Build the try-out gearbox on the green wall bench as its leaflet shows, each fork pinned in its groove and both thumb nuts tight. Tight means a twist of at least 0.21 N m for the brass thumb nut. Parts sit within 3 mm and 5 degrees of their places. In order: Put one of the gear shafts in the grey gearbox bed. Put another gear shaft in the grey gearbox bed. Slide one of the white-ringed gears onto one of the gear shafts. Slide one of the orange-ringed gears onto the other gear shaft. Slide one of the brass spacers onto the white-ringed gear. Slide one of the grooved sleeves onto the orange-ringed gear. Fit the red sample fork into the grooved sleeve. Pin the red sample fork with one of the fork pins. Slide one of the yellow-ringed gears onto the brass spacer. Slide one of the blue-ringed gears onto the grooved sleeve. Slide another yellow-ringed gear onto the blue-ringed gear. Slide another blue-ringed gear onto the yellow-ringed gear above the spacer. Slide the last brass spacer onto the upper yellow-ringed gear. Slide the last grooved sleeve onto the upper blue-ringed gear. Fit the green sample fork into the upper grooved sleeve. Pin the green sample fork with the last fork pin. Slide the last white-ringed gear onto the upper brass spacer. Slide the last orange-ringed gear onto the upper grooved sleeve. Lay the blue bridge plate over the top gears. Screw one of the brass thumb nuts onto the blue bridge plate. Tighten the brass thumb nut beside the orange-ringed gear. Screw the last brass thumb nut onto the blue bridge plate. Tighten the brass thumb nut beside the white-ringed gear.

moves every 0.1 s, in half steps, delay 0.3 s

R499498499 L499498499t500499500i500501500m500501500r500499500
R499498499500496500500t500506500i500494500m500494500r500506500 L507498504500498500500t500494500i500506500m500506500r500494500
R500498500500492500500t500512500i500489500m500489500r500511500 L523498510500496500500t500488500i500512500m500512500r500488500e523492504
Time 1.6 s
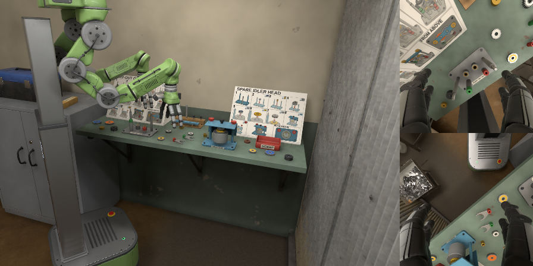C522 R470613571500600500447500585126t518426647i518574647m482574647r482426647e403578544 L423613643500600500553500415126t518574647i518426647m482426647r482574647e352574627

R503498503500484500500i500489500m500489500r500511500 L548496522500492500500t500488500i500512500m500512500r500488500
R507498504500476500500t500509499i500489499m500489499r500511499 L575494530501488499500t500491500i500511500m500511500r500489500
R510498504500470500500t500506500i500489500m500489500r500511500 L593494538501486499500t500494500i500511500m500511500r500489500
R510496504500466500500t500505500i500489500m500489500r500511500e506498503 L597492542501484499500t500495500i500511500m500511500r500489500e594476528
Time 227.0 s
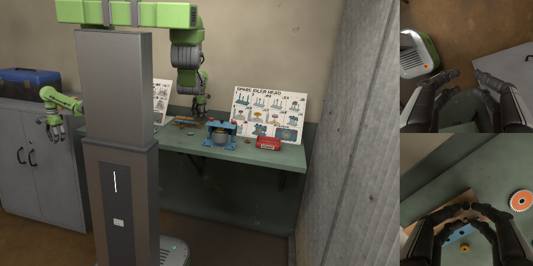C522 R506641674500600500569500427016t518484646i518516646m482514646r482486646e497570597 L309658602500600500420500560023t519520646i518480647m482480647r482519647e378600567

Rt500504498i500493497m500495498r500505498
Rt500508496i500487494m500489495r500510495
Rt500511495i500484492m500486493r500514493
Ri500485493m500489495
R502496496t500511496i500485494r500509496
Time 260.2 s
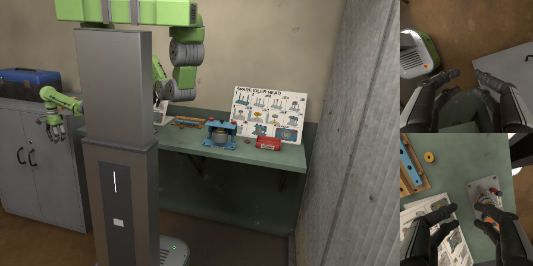C522 R438618647500600500447499415030t518476645i518522645m482522645r482477645e467577579 L310658602500600500420500560023t519520646i518480647m482480647r482519647e378600567

R597534535502486500500i500503501m500503501
R597532537502486500500
R595534538502486500500
R593532536502486500500
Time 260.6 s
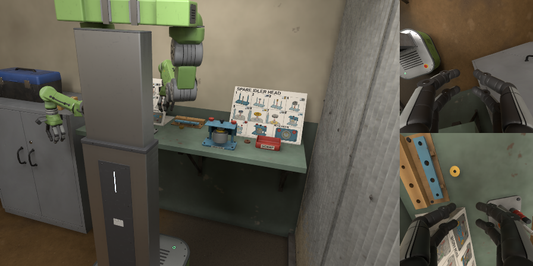C522 R461627657500600499458499409036t518474646i518526646m482526646r482474646e478580583 L309658602500600500420500560023t519520646i518480647m482480647r482519647e378600567

R582528529502488500500
R565524523502490500500
R542518515502494500500
R519514506
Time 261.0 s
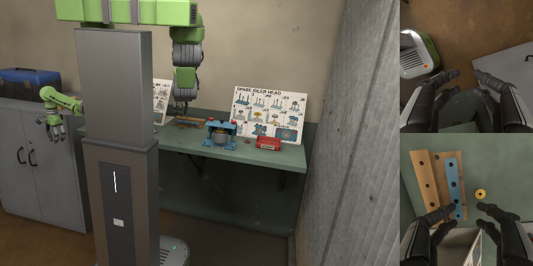C522 R479634664500600499467499406037t518474646i518527647m482527647r482474647e484580587 L309658602500600500420500560023t519520646i518480647m482480647r482519647e378600567

R506510499
R502506498
hold
hold
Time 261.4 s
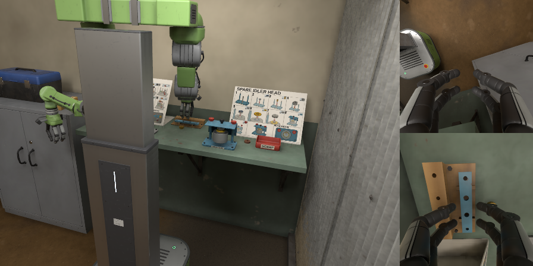C522 R486638667499600500470499404037t518474646i518527647m482527647r482474647e488579590 L309658602500600500420500560023t519520646i518480647m482480647r482519647e378600567

R502510498500498500500
R502522498
R502530496
R502532496t500502500i500497500m500497500r500503500
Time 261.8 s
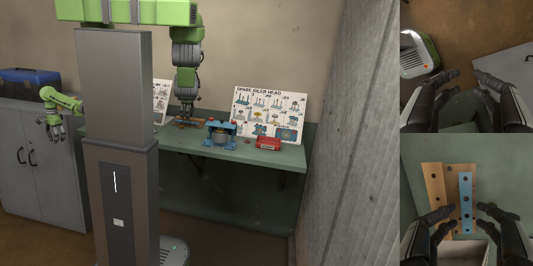C522 R486639667500600500470500404037t518474646i518527647m482527647r482474647e488580590 L309658602500600500420500560023t519520646i518480647m482480647r482519647e378600567

R500528498t500507500i500495500m500495500r500505500
R502518498i500495500m500495500r500505500
R502508498t500504500i500495500m500495500r500505500
Ri500495500m500495500r500505500e498484498
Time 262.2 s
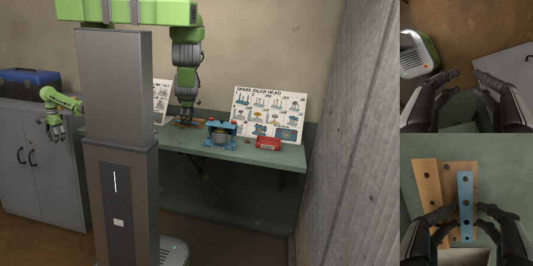C522 R486646667500600499471499404035t518474646i518526647m482526647r482475647e488581590 L309658602500600500420500560023t519520646i518480647m482480647r482519647e378600567

Ri500499500m500499500r500502500e498484498
Rt500510497i500486495m500486495r500514495
Rt500519493i500473488m500473488r500526488
Rt500524489i500467483m500467483r500533482
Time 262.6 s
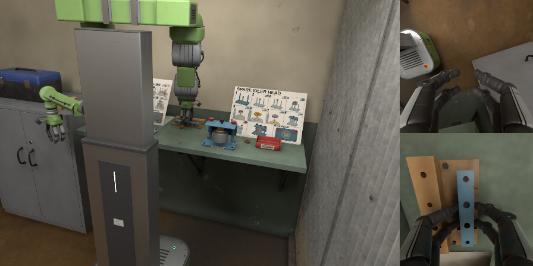C522 R486647667500600500471500404026t518479646i518521647m482521647r482480647e488581590 L309658602500600500420500560023t519520646i518480647m482480647r482519647e378600567

R500490498t500522490i500469485m500469485r500531484
R500480496t500520491i500470486m500470486r500529486
R497462494i500471486m500471486
R489452487
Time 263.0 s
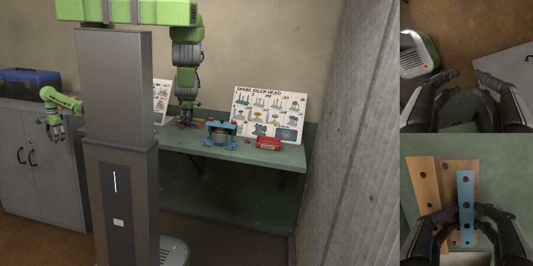C522 R486647667500600500471499404022t518482646i518519646m482520646r482482646e488580590 L309658602500600500420500560023t519520646i518480647m482480647r482519647e378600567

R462452468m500472487r500528487
R436460449
R423466442i500472487
R419466445
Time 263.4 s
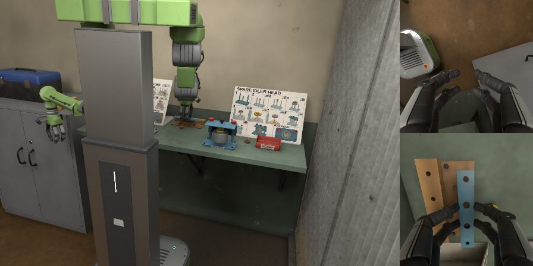C522 R484640665500600500471500404022t518482646i518519646m482520646r482482646e488580588 L309658602500600500420500560023t519520646i518480647m482480647r482519647e378600567

R416466451
R413464459
R410460468
R409458474
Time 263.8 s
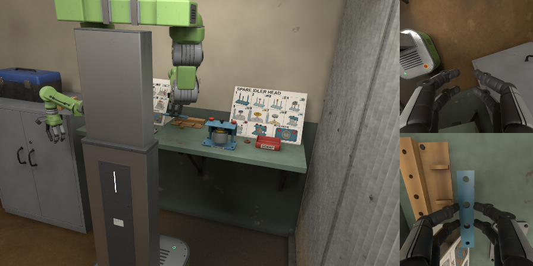C522 R465632653500600501471501404022t518482646i518520646m482520646r482482646e480583578 L309658601500600500420500560023t519520646i518480647m482480647r482519647e378600567

R409456476
R409456476
R411458476
R415458477
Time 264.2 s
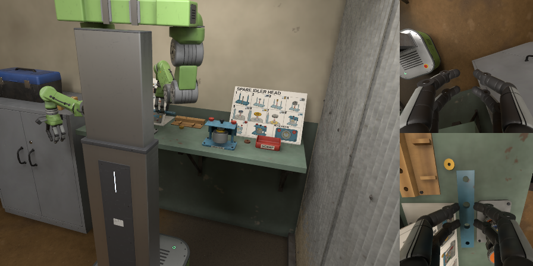C522 R447624648500600500471500404022t518482646i518520646m482520646r482482646e474580577 L309658602500600500420500560023t519520646i518480647m482480647r482519647e378600567

R425464480
R440474485
R467492490
R489506493
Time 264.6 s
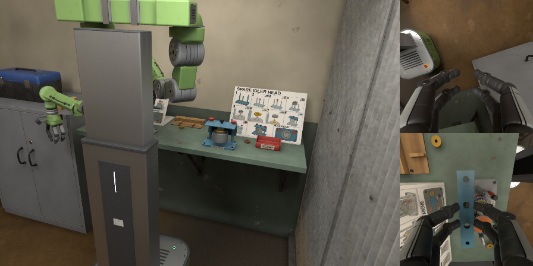C522 R428616643500600500471500404022t518482646i518520646m482520646r482482646e465575578 L309658602500600500420500560023t519520646i518480647m482480647r482519647e378600567

R500506496
R502502498
hold
R502498498
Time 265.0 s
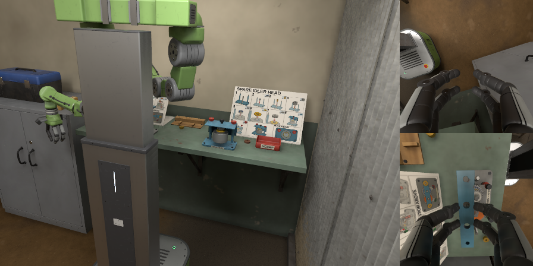C522 R421616642500600500471500404022t518482646i518520646m482520646r482482646e460574578 L309658602500600500420500560023t519520646i518480647m482480647r482519647e379600567

hold
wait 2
Rt500519491r500527487
hold
hold
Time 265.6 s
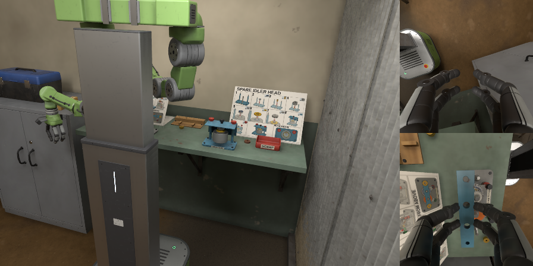C522 R421616642500600500471500404022t518482646i518520646m482520646r482482646e461574578 L309658602500600500420500560023t519520646i518480647m482480647r482519647e378600567

hold
R501496488t500520491i500470486m500471486r500528487
R498496478502498498500
R497498474
R495500474500500498500
R496502480
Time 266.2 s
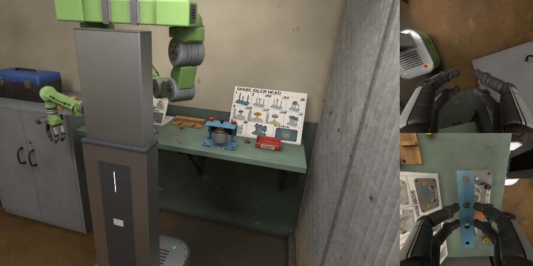C522 R421616641500600500471500404022t518482646i518520646m482520646r482482646e461574578 L309658602500600500420500560023t519520646i518480647m482480647r482519647e378600567

R499504488500500498500
R501508494
R502508496
R502508496
